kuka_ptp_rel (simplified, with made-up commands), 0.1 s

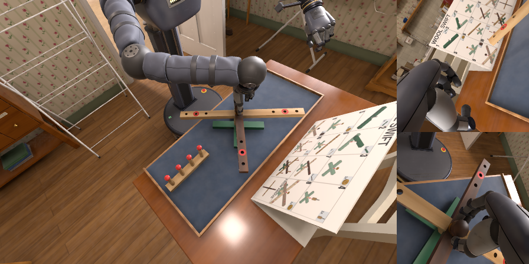R joints 77 24 -79 62 101 -92 -99, 578 -142 135, 15 -15 -98, -70 69 -21, 30, tips 15 25 124, 23 69 126, 7 70 125, -10 40 66, -21 39 59. L joints 70 58 -79 101 57 -33 10, 629 220 185, 38 -1 -93, -71 65 -29, 22, tips 16 -21 107, 17 -72 108, 6 -43 74, -10 -40 66, -22 -39 59. Torso joints 677. Base. Camera 835 -472 659, -47 26 -85, 66 74 -14

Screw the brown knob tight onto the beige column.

R: GRIP(12.6)
R: SET_thumb({thumb_x 1.0, thumb_y -4.0, thumb_z 0.1})
R: SET_index({index_x 0.1, index_y 3.9, index_z 0.2})
R: SET_middle({middle_x 0.0, middle_y -1.6, middle_z 0.0})
L: GRIP(21.8)
